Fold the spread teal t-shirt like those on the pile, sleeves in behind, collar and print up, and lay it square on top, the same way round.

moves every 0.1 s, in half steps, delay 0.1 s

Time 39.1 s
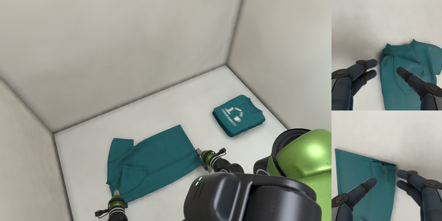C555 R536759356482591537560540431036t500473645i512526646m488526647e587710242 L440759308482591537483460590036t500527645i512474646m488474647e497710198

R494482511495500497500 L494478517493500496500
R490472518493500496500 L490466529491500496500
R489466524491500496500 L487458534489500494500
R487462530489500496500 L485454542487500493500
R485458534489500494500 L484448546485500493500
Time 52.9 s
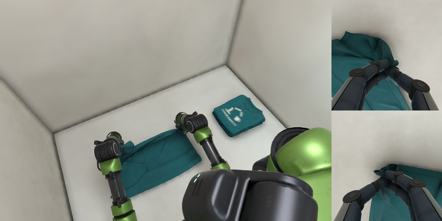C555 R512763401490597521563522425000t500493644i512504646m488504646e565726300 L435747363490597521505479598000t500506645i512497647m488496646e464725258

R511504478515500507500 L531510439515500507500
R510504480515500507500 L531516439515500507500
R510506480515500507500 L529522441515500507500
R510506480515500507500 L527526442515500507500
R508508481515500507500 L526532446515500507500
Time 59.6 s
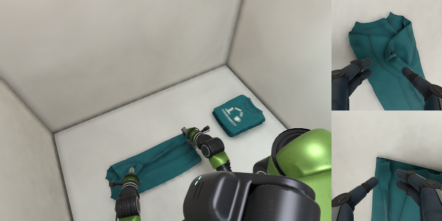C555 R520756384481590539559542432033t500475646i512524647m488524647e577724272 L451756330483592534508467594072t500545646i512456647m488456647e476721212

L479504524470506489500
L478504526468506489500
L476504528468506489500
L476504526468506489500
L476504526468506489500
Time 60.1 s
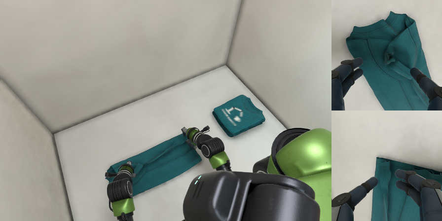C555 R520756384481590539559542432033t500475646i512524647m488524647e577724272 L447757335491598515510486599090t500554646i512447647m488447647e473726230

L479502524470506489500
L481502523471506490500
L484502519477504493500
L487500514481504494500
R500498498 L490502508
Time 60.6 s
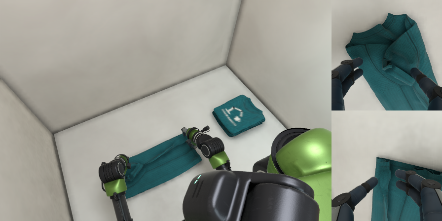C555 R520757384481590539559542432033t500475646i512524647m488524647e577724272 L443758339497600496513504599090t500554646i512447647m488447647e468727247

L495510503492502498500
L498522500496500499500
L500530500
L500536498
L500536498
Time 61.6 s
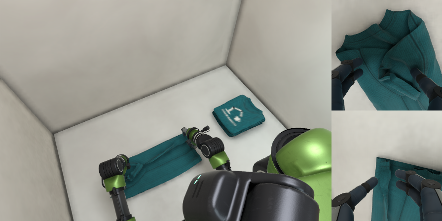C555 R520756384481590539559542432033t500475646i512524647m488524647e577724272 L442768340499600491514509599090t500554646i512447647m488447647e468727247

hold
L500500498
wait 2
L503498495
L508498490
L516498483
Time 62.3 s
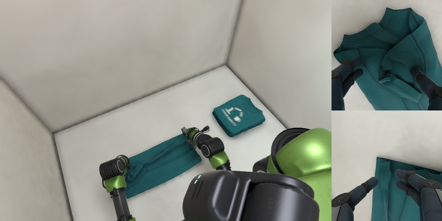C555 R520756384481590539559542432033t500475646i512524647m488524647e577724272 L442768339499600491514509599090t500554646i512447647m488447647e468727247

L521500476
L524498472
L527496469
L529496467
L532494466
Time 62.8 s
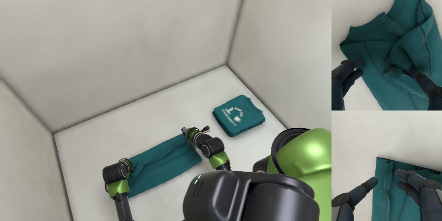C555 R520756384481590539559542432033t500475646i512524647m488524647e577724272 L447768334498600491514509599090t500554646i512447647m488447647e470727241

L532496464
L532494464
L532498464
L532498466
L530502465
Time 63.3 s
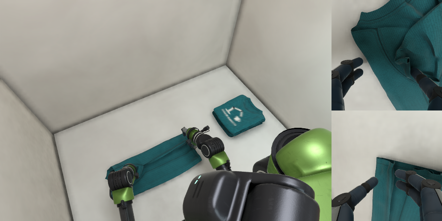C555 R520756384481590539559542432033t500475646i512524647m488524647e577724272 L453767328498600491514509599090t500554646i512447647m488447647e472726233

L530504465
L527504467
L527500467
L527494471
L524488472
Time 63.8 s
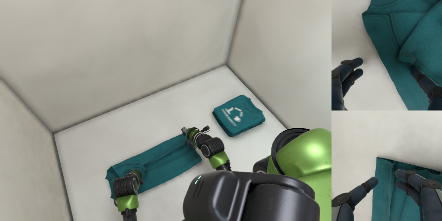C555 R520756384481590539559542432033t500475646i512524647m488524647e577724272 L458768321498600491514509599090t500554646i512447647m488447647e473725225

L521478478
L519472479
L511476486
hold
L503494497
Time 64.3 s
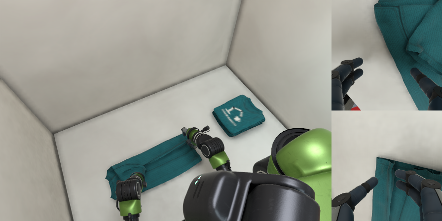C555 R520756384481590539559542432033t500475646i512524647m488524647e577724272 L462763318498600491514509599090t500554646i512447647m488447647e472724222

hold
hold
R504496493497492493500t500499500i500501500m500501500 L498482508502504500500t500496500i500503500m500503500
R505492487494482489500 L497468516504506499500t500489500i500511500m500511500
R508488483491474484500 L495452525504510499500t500489500i500511500m500511500
R510488482490470481500 L493444531504514499500t500489500i500511500m500511500
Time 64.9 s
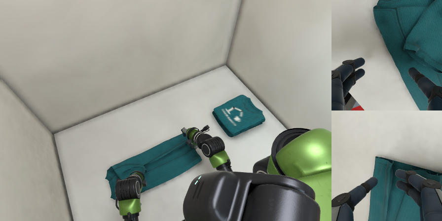C555 R521756383482592536566538435034t500474646i512525647m488525647e577724273 L461760320499600493516507598073t500546646i512455647m488455647e472725224

R510490480488466479500 L492442537504516499500t500488500i500512500m500512500
R511490478488464479500 L492442545504520499500t500488500i500512500m500512500
R511492478488460481500 L493442554506522499500t500488500i500512500m500512500
R511494476488460481500 L493444562506526499500t500496499i500503499m500503499
R511496476486458481500 L493446570507530497500t500485496i500512497m500512497
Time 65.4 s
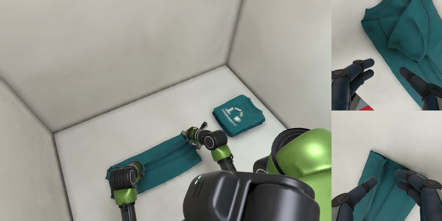C555 R523754379488596525584523451034t500474646i512525647m488525647e574725277 L460748329498600496530504595043t500530646i512470647m488470647e470727237

R511496476486456481500 L496450577507534497500t500498500i500502500m500502500
R512498474485454483500 L497454581505536497500t500487497i500510498m500510498
R512498474485452485500 L501460584505536497500t500503501i500500501m500500501
R510500471484452486500 L505466583502534498500t500493498i500506499m500506499
R510498473486452487500 L510472580502534498500t500506502i500498501m500498501
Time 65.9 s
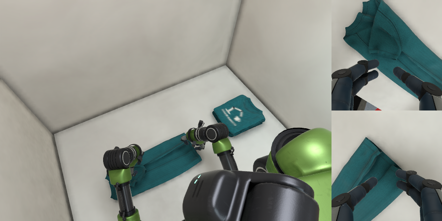C555 R525754373494599511598508481034t500474646i512525647m488525647e571726284 L460740347500600500553500585026t500521644i512478646m488478645e466726257

R510500473488452489500 L514476579500532500500i500498501m500498501
R509500475488452489500 L519478576500532500500
R509502475490452492500 L521482574500530500500
R509502475490452492500 L524486569502528498500
R507504477491454494500 L524490562502526498500
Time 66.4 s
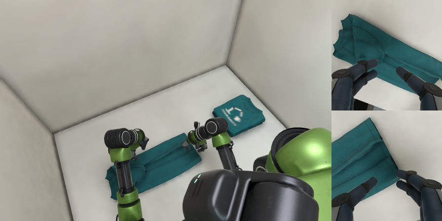C555 R527755369498600504599502511034t500474646i512525647m488525647e569727290 L463736361500600499568501573034t500526645i512476647m488475646e464722274

R507504477493456494500 L523492554502522498500
R504504482495468497500 L514494538500516500500
L510496521
hold
hold
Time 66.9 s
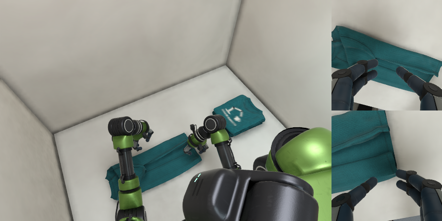C555 R528755366500600500595500531034t500474646i512525647m488525647e568727292 L466735369500600499576500565034t500526645i512476647m488475647e464719281

R500498498
hold
L502500498
R500500498 L507502504500502500500
R499502496 L517504508500504500500
R499504496500498500500 L524506513500506500500
R499506496 L533508519502506500500
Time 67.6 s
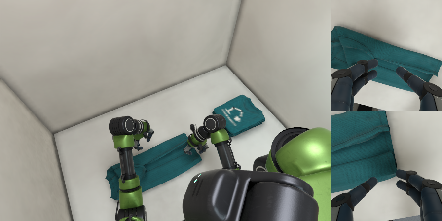C555 R528756366500600500595500531034t500474646i512525647m488525647e568727292 L468736370500600499577501564034t500526645i512476647m488475647e464718282

R499506496500496500500 L538512522502506500500
R499508496 L545514528500508500500
R497508493500496500500 L549518529500510500500
R497510493500496498500 L555520532500510500500
R497510493500494498500 L558524533500510500500
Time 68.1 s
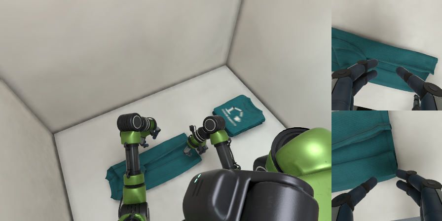C555 R528757365500600500595500533034t500474646i512525647m488525647e568727292 L475739375500600499580501560034t500526645i512475647m488475647e467717285

R497512495 L562526536500510500500
R499512496500494500500 L562528536502510500500
R499514496500494500500 L564532534502510500500
R497514493502494500500 L566534535502510500500
R497516493502494498500 L568536535500510500500
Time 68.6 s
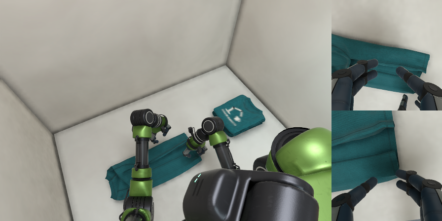C555 R527760364501600500593499537034t500474646i512525647m488525647e569727291 L489745383499600499584501554034t500526645i512475647m488475647e471714291

R497518493502494498500 L570538535500510500500
R499518496500494498500 L568540535500510500500
R499520496 L567542533500510500500
R498520498 L563544530502508500500
R498522498 L558546527502506500500
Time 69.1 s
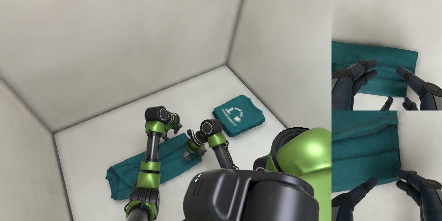C555 R527764364502600500592498540034t500474646i512525647m488525647e569727290 L501753389499600498587502549034t500526645i512475647m488475647e476710297

R498522498 L550550523502504500500
R499522496 L543550519
R498524498 L536552514
R498524498 L527552510500500500500
R500522498 L518550504
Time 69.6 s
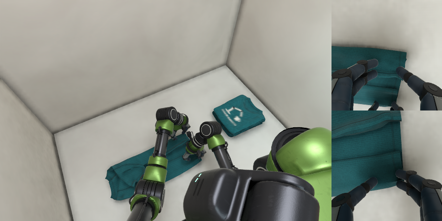C555 R527768364502600500592498540034t500474646i512525647m488525647e569727290 L511763394498600499588502547034t500526645i512475647m488475647e480706301

R500518498 L508546502
R500516498 L504540499
R498512498 L500532498
R498510498 L500522498
L498512498
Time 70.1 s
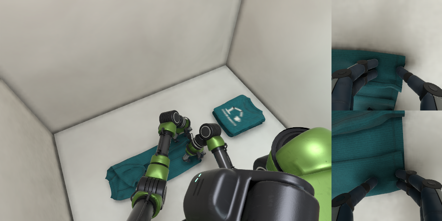C555 R527772364502600500592498540034t500474645i512525647m488525647e569727289 L512772394498600498588503547034t500526645i512475647m488475647e481705303

hold
hold
Rt500504500i500495500m500496500 Lt500497500i500504500m500504500
Rm500495500 Lt500496500i500505500m500505500
Rt500505500i500495500m500495500
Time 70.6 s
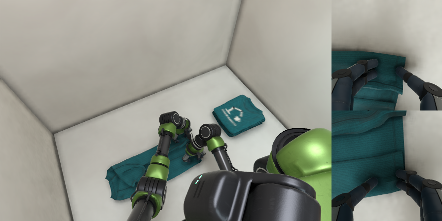C555 R527772364502600501592498540031t500476645i512524647m488524647e569727289 L512772395498600499588502547031t500525645i512477647m488477647e481705303

Rt500504500i500495500m500495500 Lt500496500i500505500m500505500
Rt500504500i500495500m500495500 Lt500496500i500505500m500505500
Rt500504500i500495500m500495500 Li500505500m500505500
Rt500504500i500495500m500495500 Lt500497501i500505500m500505500
Rt500504500i500495500m500495500 Lt500497501i500505500m500505500
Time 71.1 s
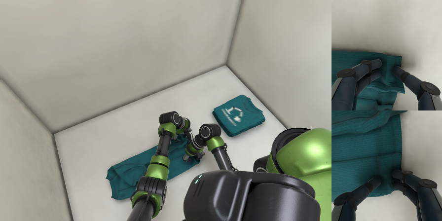C555 R527772364502600501592498540019t500481645i512517647m488517646e569727289 L512772395498600499588502547019t500519645i512483647m488483647e481705303

Rt500504500i500495500m500495500 Lt500496501i500505500m500505500
Rt500504500i500495500m500495500 Lt500495500i500505500m500505500
Rt500504500i500495500m500495500 Lt500495500i500505500m500505500
Rt500505500i500495500m500495500 Lt500495500i500506500m500505500
R501504496t500505500i500495500m500495500 Lt500495500i500506500m500506500
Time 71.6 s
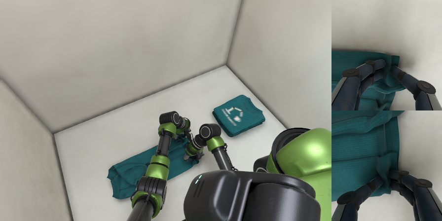C555 R527772364502600501592498540009t500485646i512512647m488511647e569727289 L512772395498600499588502547008t500514646i512489647m488489647e481705303

Rt500501500i500494500m500495500 L499506496t500499500i500507500m500506500
Ri500494500m500495500 Li500508499m500507499
Ri500493499m500494499 Li500509499m500508499
Ri500492499m500494500 Lt500497499i500504498m500504498
Ri500495499m500494500 Lt500484493i500513493m500512494
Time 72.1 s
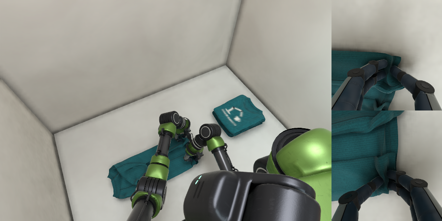C555 R527772364502600501592498540005t500484646i512507648m488506647e569727289 L512772395498600499588502547005t500515646i512494649m488493648e481705303

Rt500503499m500498499 Lt500472485i500522487m500521488
Rt500516493i500487494m500489494 Lt500465478i500529483m500528484
Rt500528485i500478488m500480488
Rt500535479i500472483m500474484 Lt500467479
hold
Rt500533480
hold
Ri500474484
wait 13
R500496498500500502500 L499496496
R499486496501500504500 L499486496
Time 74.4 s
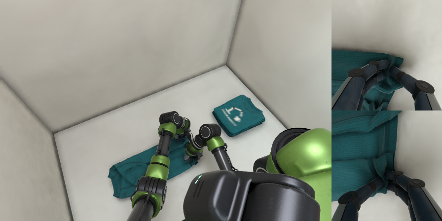C555 R527772364502600501592498540000t500487645i512504647m488504646e569727289 L512772395498600499588502547001t500512645i512495647m488494647e481705303

R497472495500500508500 L497474495500500502500i500527484
R495462493502500511500 L493462494m500525485
R491452492502500511500 L490452492499500504500t500469481
R488448489504500511500 L486448489
R483446486504500511500 L482444488497500503500
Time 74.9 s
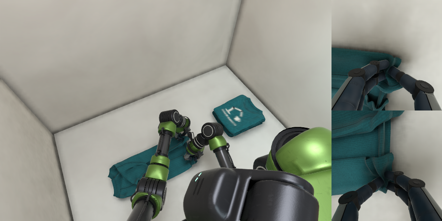C555 R526766363496600502592503540000t500487645i512504647m488504646e570727288 L511766394497600498588504547000t500511644i512496647m488496646e481706301

R479446483504500509500 L476444487497500505500
R473446482505500507500 L473446484
R470448479505500507500 L469448481
R468452479505500505500 L467452481500500502500
R466454478505500505500 L465454480
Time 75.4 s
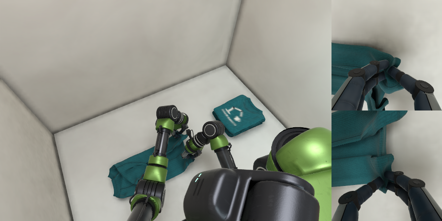C555 R521756361490599505592507540000t500487645i512504647m488504646e570727287 L507756391494600497588507547000t500510644i512496647m488496646e479708299

R468460479505500503500 L465460480
R468464479505500503500 L467464481
R471472482505500503500 L471470482
R475476484 L475476484
R484484488 L482484488
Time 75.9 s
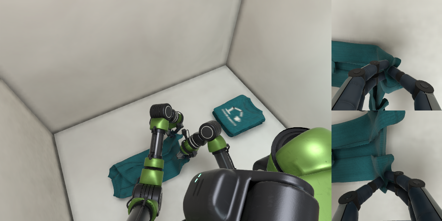C555 R515749357488599509591508540000t500487645i512504647m488504646e571727286 L500749388494600497588507547000t500510644i512496647m488496646e476710297

hold
hold
R498498498
hold
hold
hold
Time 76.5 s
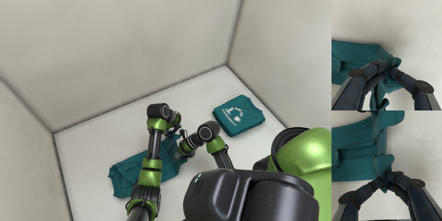C555 R513747356488599509591508540000t500487645i512504647m488504646e571727287 L499747387494600497588507547000t500510644i512496647m488496646e476710297

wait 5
R493494494502500500500 L495492497
R488486491 L489486494
R482478488 L482478490
R479474485502500500500 L477474485
R475472484504500501500 L473472484500500498500
R471470482 L471470484
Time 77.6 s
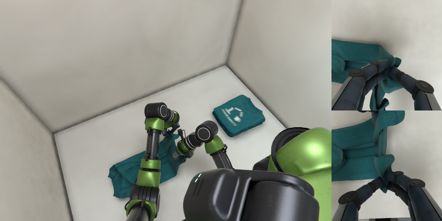C555 R510744355488599510591507540000t500487645i512504647m488504646e571727288 L495744385494600497588507547000t500510644i512496647m488496646e475711296

R467470481504500499500 L467470483
R463468480 L463468480502500498500
R460468477504500499500 L460470477503500497500
R456470476504500499500 L458470475
R454472474505500497500 L454472474501500494500
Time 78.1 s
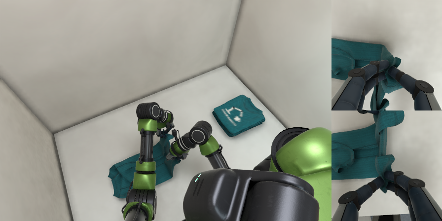C555 R502737351489598513592505540000t500487645i512504647m488504646e569727290 L487737381496600498588504547000t500510644i512496647m488496646e471712294

R451472471505500495500 L451472473501500494500
R447472470505500495500 L447474472504500493500
R444474468506500493500 L443474470504500493500
R442478467508500491500 L442478467504500491500
R440484465508500491500 L440482467504500489500
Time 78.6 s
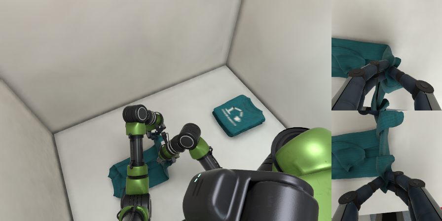C555 R493733346493598517592500540000t500487645i512504647m488504646e565727295 L478733377501600500588499547000t500510644i512496647m488496646e467714290

R438492464506500489500 L438492466507500487500
R436500464506500489500 L436500464507500485500
R434508465506498489500 L434510464507500485500
R436516464506498489500 L434516464508500483500
R436522466506500489500 L436522466508500483500
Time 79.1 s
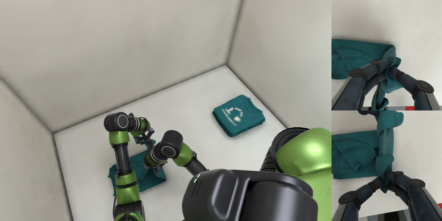C555 R480733340501598521591491540000t500487645i512504647m488504646e557726299 L465733370510599505588488547000t500510644i512496647m488496646e461717283

R440526467506500489500 L440526467508500483500
R444530468504500489500 L443530470507500485500
R447534470504500491500 L447536470507500487500
R449540471502500490500 L449542471506500489500
R452544474502500492500 L451546471506500489500
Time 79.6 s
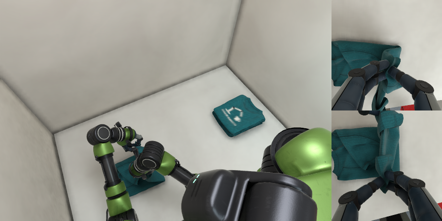C555 R469739334509597524590482539000t500487645i512504647m488504646e550725299 L454739365521597510586477546000t500510644i512496647m488496646e457720276

R454546474502500492500 L454548474504500491500
R456548474502500492500 L456548476504500491500
R458546475504500493500 L458548477504500491500
R460546477504500493500 L460546477504500491500
R464544478504500493500 L462544478506500491500
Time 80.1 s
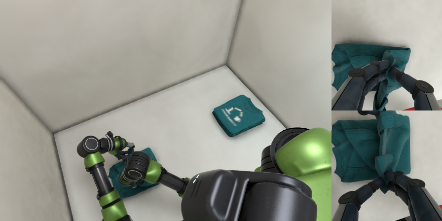C555 R459750329515595526589475539000t500487644i512504647m488504646e544723299 L444750360528595513584469545000t500510644i512496647m488496646e455722271

R466542478504500493500 L466542478506500491500
R467540481504500493500 L467542481506500491500
R469540481 L471540482504500493500
R471538484503498497500 L473538484
R475536484 L475534484
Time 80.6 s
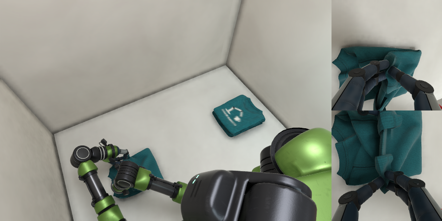C555 R453757326520594528588470538000t500488644i512504647m488504646e539722299 L438758357533593516582463544000t500510644i512496647m488496646e453722268

R478532487 L478532487500500498500
R482528488 L480530488
R484526488 L484526490
R488524491 L486522491
R491516494 L491514494
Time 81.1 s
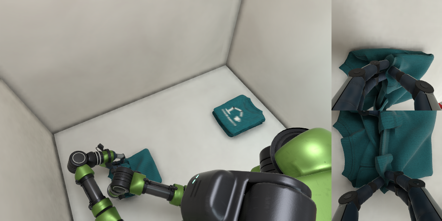C555 R449763324520594529587470539000t500488644i512504647m488504646e536721298 L434764354534593516582462543000t500510644i512496647m488496646e452722268

hold
hold
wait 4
R504498499 L504498501
hold
hold
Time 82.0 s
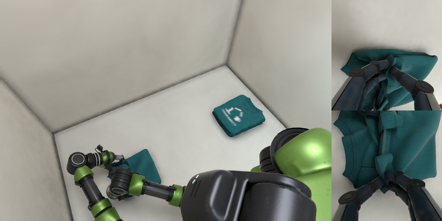C555 R448764324520594529587470539000t500488644i512504647m488504646e536721298 L433765354534593516582463543000t500510644i512496647m488496646e451722268

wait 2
R502498498500502500500t500527484i500479487m500480488 Lt500474485i500521488m500519489
Rt500505496i500502497m500503498 Lt500496496i500498497m500497498
Rt500479501i500529501m500529501 Lt500523502i500471501m500470502
R502498500498500500500t500468502i500536501m500537501 L502496498t500533501i500463500m500463501
Rt500467502i500536500m500536500 Lt500535502i500464500m500464500
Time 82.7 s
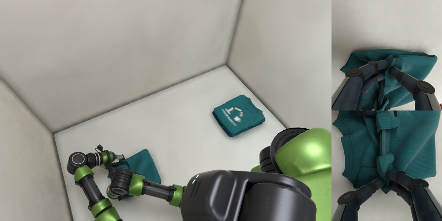C555 R448764324520594528588470538020t500480644i512517647m488517647e536721298 L433765354534593516582463543020t500520645i512483647m488482647e451722268

R502498500498500502500t500482500i500520499m500519499 L500496498500500502500t500518500i500480499m500481499
R502496500498500502500t500494499i500508499 Lt500506500i500492499m500493499
R500496500497500503500m500501500 L502496498
R500496500495500503500t500501500 L502496498499500504500
R500496500495502503500
